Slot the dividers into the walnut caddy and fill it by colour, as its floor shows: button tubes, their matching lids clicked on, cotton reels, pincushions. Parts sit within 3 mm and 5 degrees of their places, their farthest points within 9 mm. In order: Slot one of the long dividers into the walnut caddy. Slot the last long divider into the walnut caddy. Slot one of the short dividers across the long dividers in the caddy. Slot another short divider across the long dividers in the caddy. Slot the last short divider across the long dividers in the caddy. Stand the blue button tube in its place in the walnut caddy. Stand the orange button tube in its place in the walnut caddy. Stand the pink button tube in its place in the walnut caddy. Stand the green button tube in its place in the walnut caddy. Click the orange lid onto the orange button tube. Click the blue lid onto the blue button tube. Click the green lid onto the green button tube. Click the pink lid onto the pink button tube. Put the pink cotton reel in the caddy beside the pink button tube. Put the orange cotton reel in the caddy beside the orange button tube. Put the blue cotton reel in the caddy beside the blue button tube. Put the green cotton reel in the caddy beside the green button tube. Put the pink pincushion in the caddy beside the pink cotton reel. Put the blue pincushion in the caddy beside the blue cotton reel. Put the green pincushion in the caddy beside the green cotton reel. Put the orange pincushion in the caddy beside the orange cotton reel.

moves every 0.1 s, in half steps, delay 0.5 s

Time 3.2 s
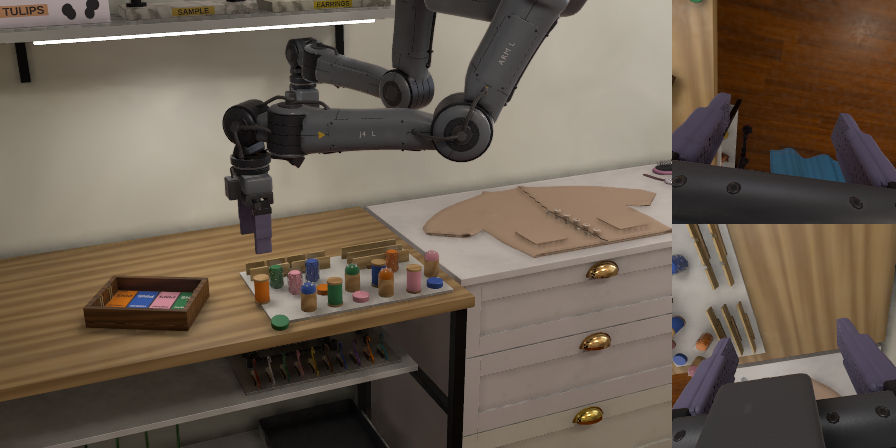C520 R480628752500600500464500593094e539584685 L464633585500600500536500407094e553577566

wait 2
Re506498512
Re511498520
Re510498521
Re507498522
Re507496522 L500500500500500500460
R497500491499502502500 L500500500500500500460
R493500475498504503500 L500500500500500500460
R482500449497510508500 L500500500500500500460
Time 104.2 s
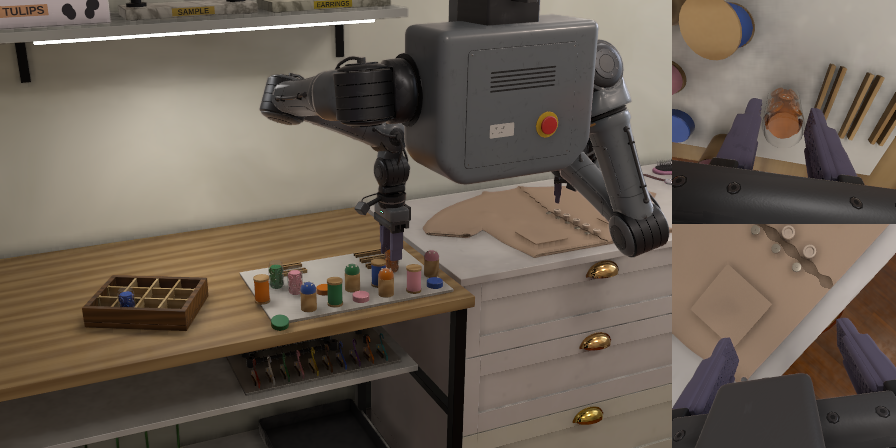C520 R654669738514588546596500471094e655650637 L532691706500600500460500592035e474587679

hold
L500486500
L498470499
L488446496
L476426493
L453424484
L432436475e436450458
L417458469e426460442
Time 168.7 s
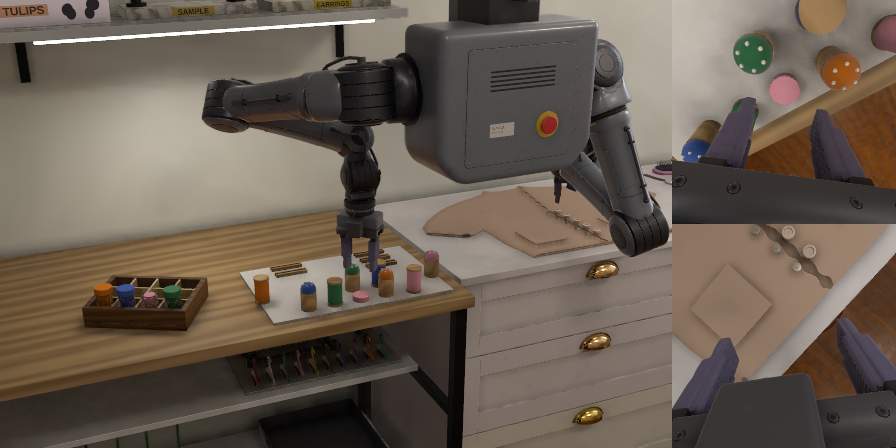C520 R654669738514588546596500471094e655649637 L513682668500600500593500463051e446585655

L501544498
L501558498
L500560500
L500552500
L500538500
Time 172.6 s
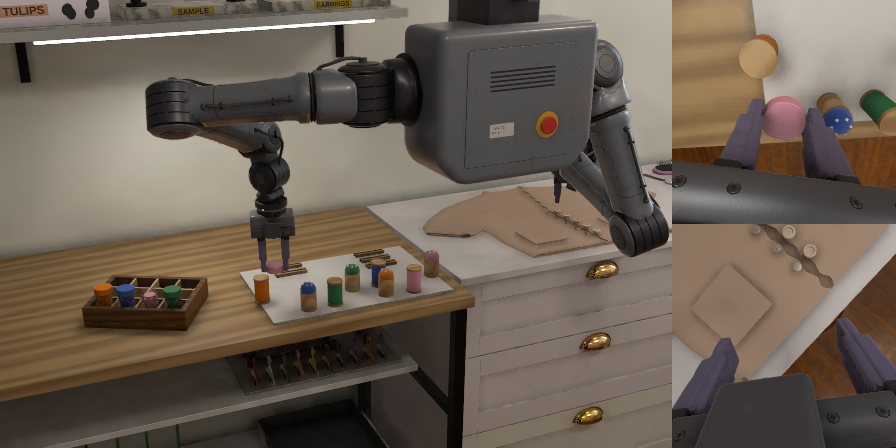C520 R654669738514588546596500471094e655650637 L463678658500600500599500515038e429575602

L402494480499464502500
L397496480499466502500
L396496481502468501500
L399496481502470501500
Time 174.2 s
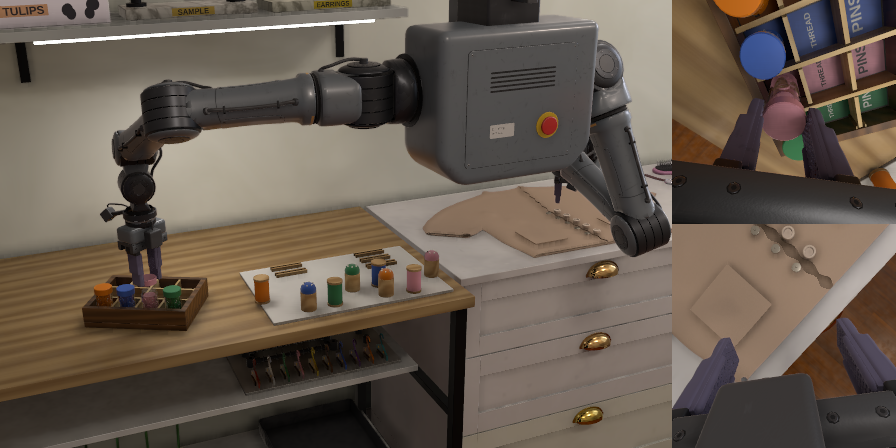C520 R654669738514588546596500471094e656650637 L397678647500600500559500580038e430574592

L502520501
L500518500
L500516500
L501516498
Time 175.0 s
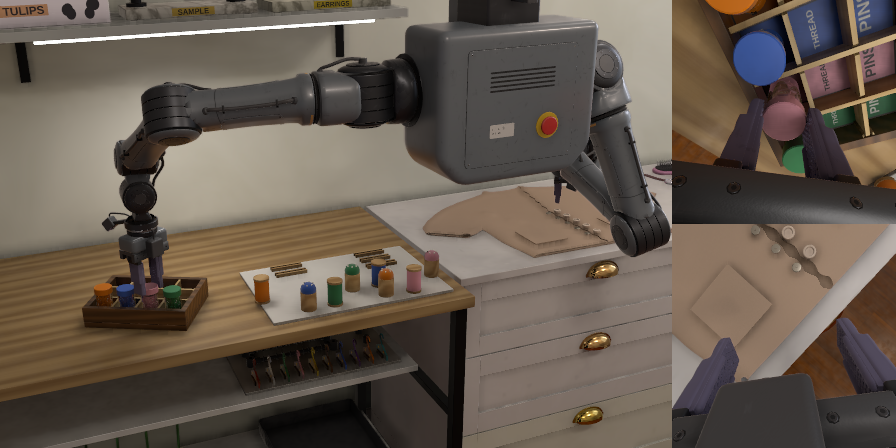C520 R654669738514588546596500471094e656650637 L397684647500600500559500580038e430576593

hold
hold
hold
hold
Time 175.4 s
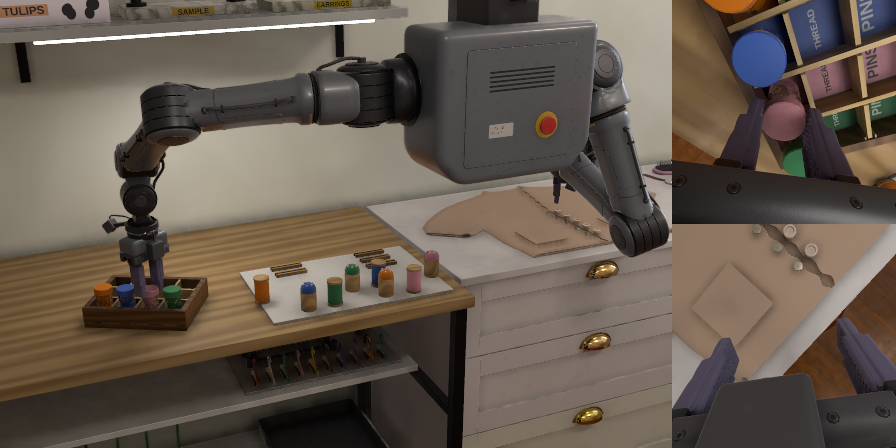C520 R653669738514588546596500471094e656650637 L397685647500600500559500581038e430576594

L507520497
L504512498
L500504500
L499496502
L499494502
hold
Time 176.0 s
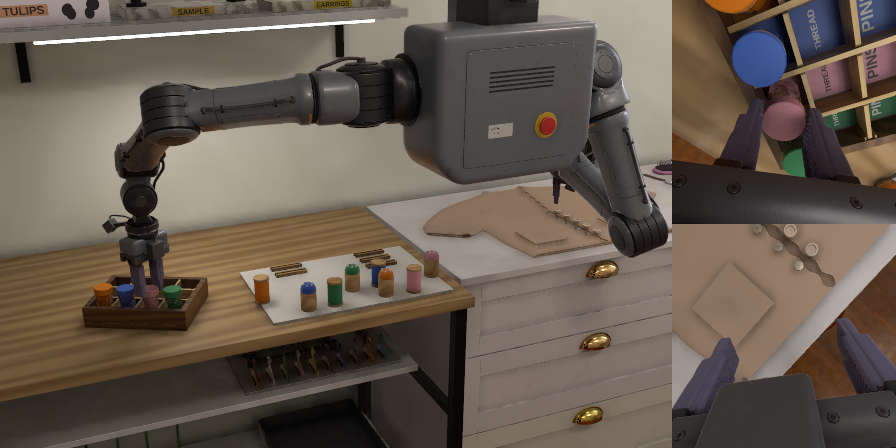C520 R653669738514588546596500471094e656650637 L397685647500600500559500581038e430576593

L498502499
L500504500500500500510
L500504500500500500509
hold
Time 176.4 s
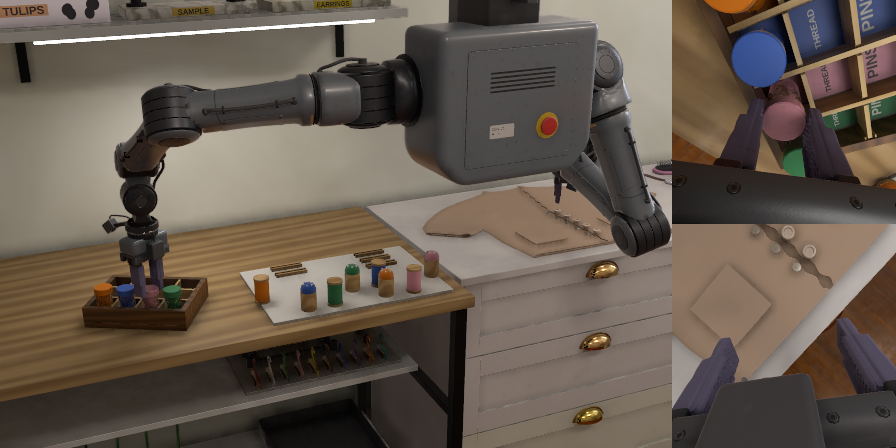C520 R654669738514588546596500470094e656650637 L397685647500600500559500580038e430576594

hold
hold
hold
hold
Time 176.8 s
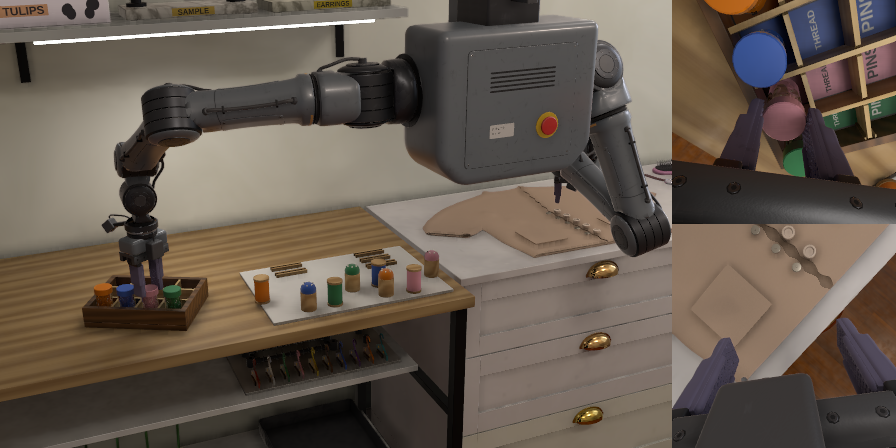C520 R654668738514588546596500471094e656650637 L397685647500600500559500580038e430576594

hold
hold
hold
L500486500
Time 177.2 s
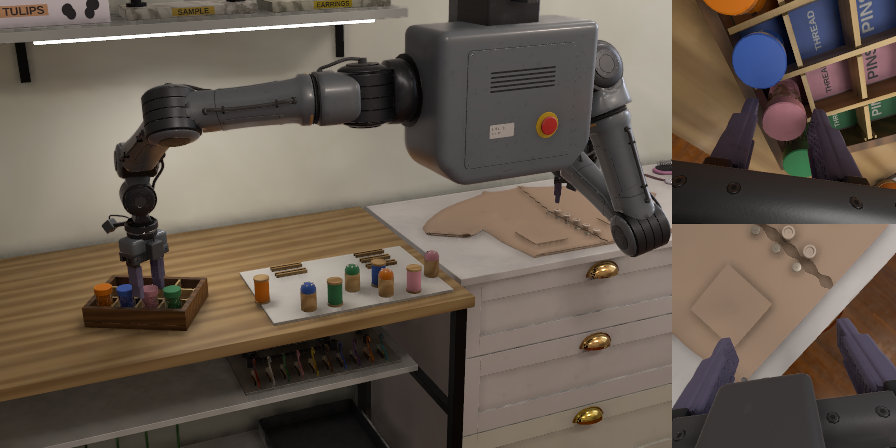C520 R654669738514588546596500471094e656650637 L397685647500600500559500580047e430576594

L502470501500500500503
L508452503
L521444505
L549458510500502500500
L578480517500506500500
L594496522500508500500
L601502523500508500500
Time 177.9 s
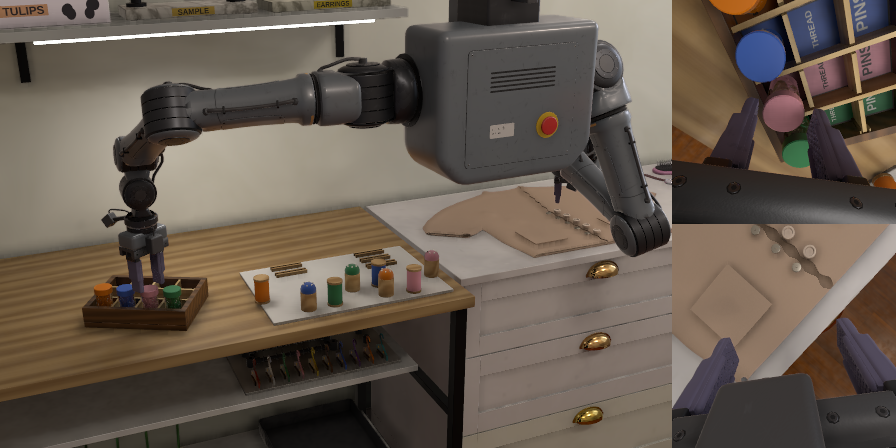C520 R654669738514588546596500471094e656650637 L397680647500600500559500580047e430575592

L602504522498510499500
L602504525499510497500
L602504525501510498500e492498521
L603504523500512500500e493496531
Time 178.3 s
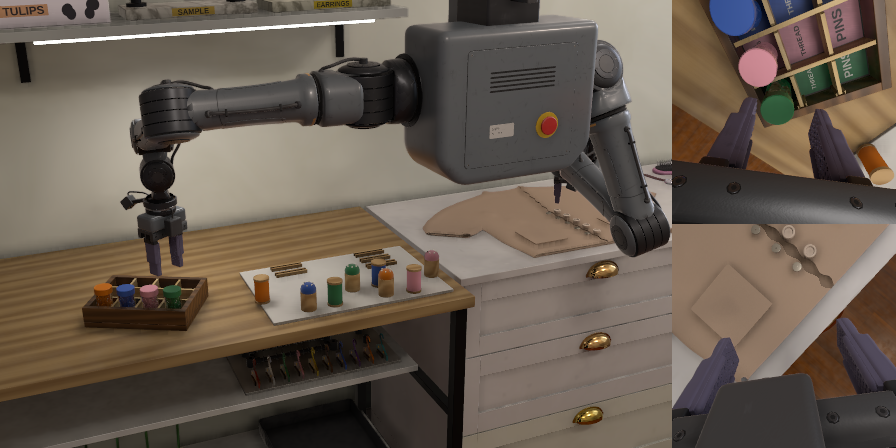C520 R654669738514588546596500470094e656650637 L410672650499600500562500579050e431574586

L602502525500512500500e491498545
L602504525501512498500
L602504525501512498500
L603504523498512499500
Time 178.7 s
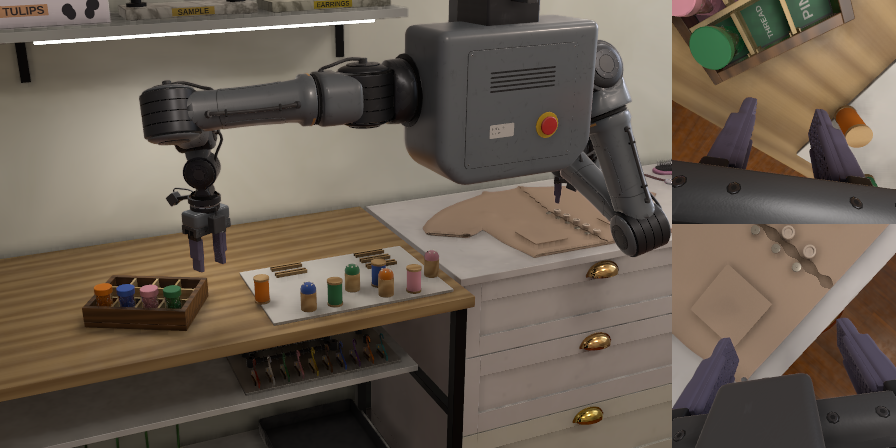C520 R654669738514588546596500471094e656650637 L433673654500600500567500574050e431574587

L601502523498512499500
L601502523500512500500
L603504523500512500500e510508604
L603504523500512500500e519508613
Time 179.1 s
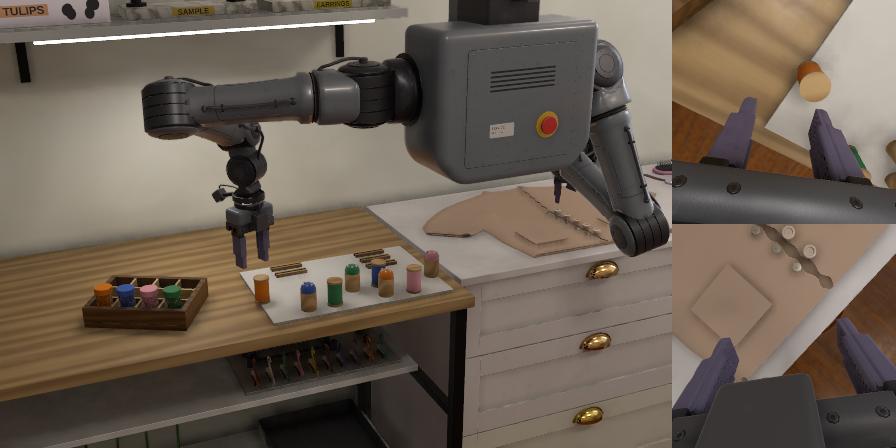C520 R654669738514588546596500470094e655650637 L456674659500600501574500568050e430574596

L602502525501512498500e532514612
L602504522499512497500e542516612
L603504523498512499500e552506621
L602504525500512500500e572498625
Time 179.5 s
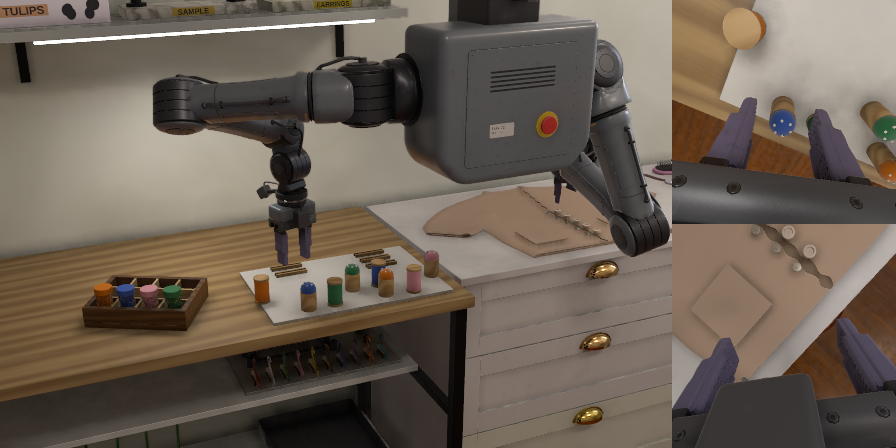C520 R654669738514588546596500471094e656649637 L479675664499600500580500560050e430576615

L602502525500512500500e580496616
L601502523500510500500e588490608
L602502522500510500500e594492597
L601504523501508498500e595506578
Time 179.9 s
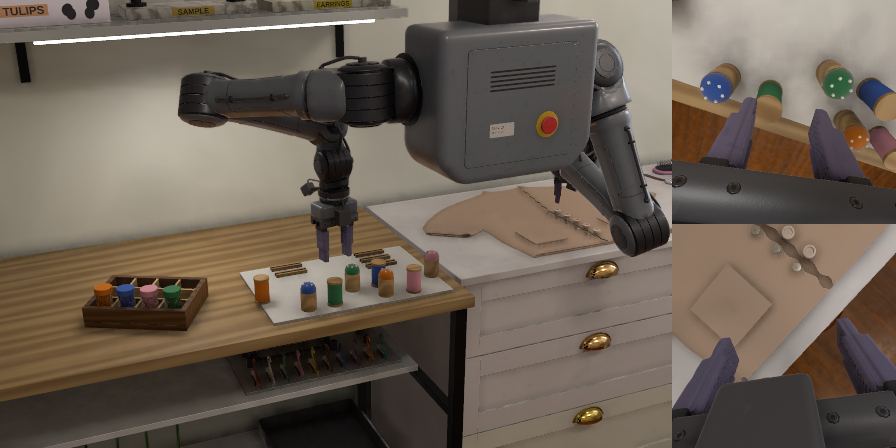C520 R654669738514588546596500470094e655649637 L502675669500600500585500553050e437579640

L590506521501508498500e586502562
L573508517500506500500e581490551
L545516512500504500500e556494532
L521522505e525506513
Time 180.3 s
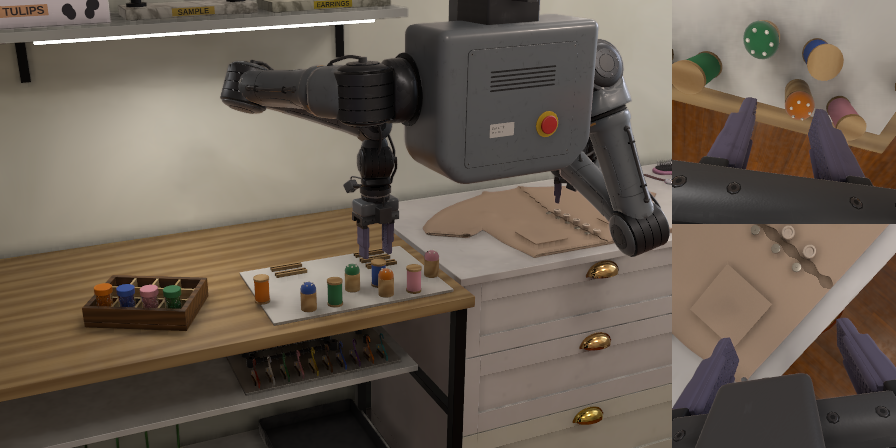C520 R654668738515588546596500470094e655649637 L524676674500600500589500546050e455578666

L504514501e506510502
Le498504499
L500500500
hold
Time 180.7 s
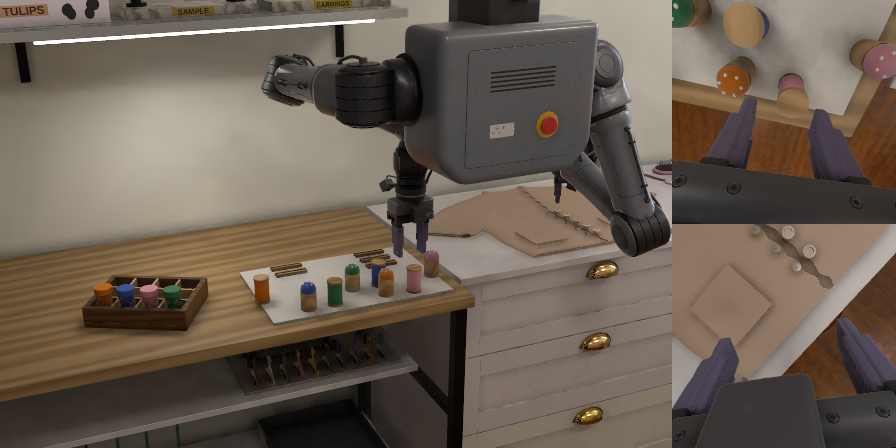C520 R654669738515588546596500470094e656649637 L543678678500600500591500541050e475577681

hold
hold
L498510499
L498524499
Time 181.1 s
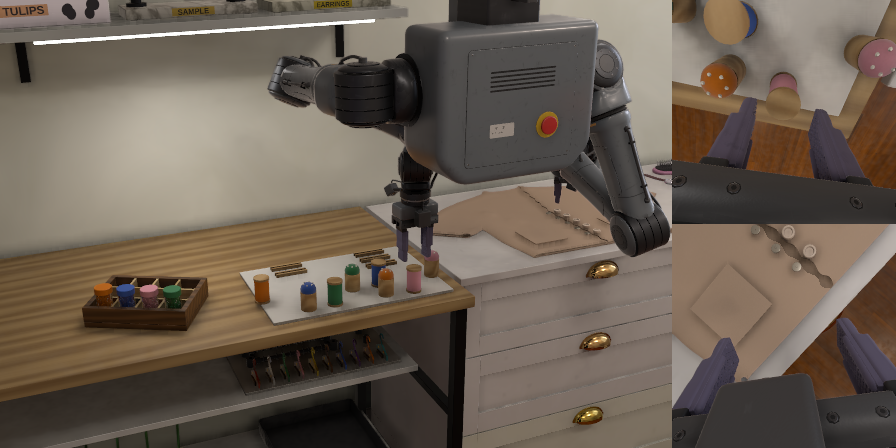C520 R654669738514588546596500471094e656649637 L544680678500600500591500540050e479578683

L498536499
L500542500
L500536500
L499524502
L500512500
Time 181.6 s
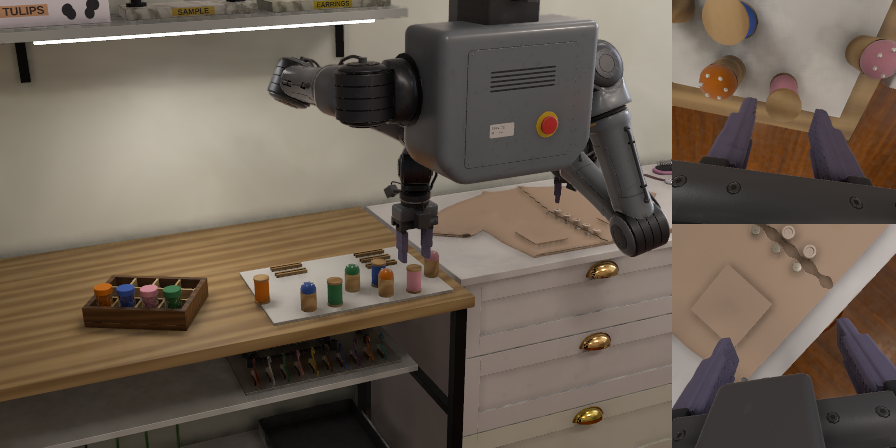C520 R654669738514588546596500471094e655650637 L544682678500600500591500540050e479579683

hold
hold
L500500500500502500482
hold
